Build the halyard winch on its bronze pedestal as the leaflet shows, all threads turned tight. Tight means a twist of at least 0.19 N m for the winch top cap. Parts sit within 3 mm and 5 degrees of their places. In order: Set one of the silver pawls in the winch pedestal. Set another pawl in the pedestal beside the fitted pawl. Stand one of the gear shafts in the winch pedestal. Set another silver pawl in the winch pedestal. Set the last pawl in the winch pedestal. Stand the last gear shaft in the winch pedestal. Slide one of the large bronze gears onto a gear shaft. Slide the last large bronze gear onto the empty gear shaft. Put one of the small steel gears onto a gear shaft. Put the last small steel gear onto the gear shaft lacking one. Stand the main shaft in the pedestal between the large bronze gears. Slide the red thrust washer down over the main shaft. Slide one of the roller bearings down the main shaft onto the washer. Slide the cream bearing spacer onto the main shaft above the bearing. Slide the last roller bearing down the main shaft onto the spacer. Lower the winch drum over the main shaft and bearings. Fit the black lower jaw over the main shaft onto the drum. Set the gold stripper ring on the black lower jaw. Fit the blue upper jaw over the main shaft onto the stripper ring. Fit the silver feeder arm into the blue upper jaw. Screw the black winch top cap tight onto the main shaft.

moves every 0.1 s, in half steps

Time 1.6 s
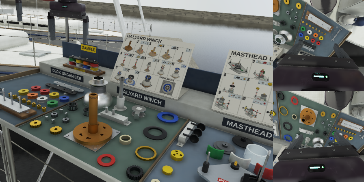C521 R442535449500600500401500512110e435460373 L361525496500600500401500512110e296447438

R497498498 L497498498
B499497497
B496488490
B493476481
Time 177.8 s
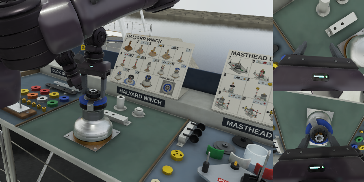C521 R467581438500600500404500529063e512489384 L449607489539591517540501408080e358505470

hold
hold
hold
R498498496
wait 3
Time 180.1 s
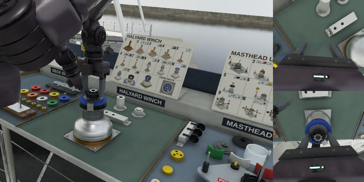C521 R467580438500600500593500464063e501471383 L449606489539591517540501408080e358505470

R501498498500394500500e500504504
R499498497500394500500
R499498497500396500500e501506503
R499498497500394500500
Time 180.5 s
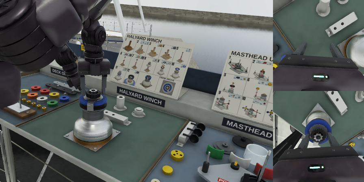C521 R467580438500600500591500542063e501470383 L449607489539591517540501408080e358505470

R499498497500394500500e502504504
R499498497500402500500
R499500497500440500500
R499500497500478500500
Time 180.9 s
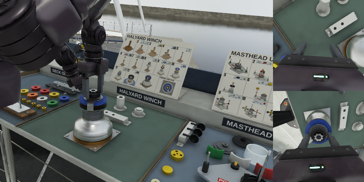C521 R467580438500600500553500585063e500469383 L449607489539591517540501408080e358505470

hold
R501498498500500500478
hold
hold
hold
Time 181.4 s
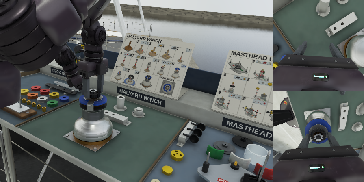C521 R467580438500600500553500585055e500469383 L449607489539591517540501408080e358505470

hold
hold
R499500497500508500500
R499500497500546500500
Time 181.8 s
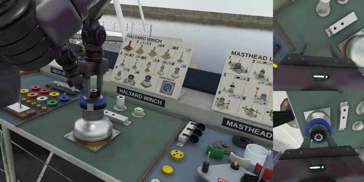C521 R467580438500600500559500581051e500470383 L449607489539591517540501408080e358505470

R499500497502586501500
R499500497502604501500
R499500497500606500500
R501500498500606500500
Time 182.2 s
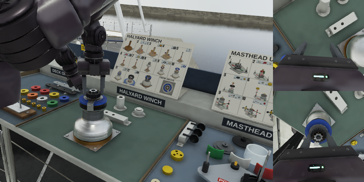C521 R467580438500600500599500517051e505475383 L449607489539591517540501408080e358505470

R501500498500608500500e511522504
R501500498500608500500
R501500498500608500500
R501500498500608500500
